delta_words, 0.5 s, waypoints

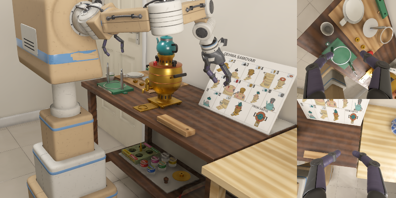R 271 361 1191, 36 88 31, 65 0 -76, 30, tips 0 -23 145, 0 23 146. L -192 418 1945, 27 96 4, 96 -27 -8, 71, tips 0 44 146, 0 -43 147. Base. Camera 1392, 0 34 94, 100 -1 0

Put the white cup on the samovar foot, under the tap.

R left 1 open 1t500499500i500500500 L left 38 down 76 away 52 tipaway 29 cw 30 tipright 2 open 1t500500500i500500500 B500500500
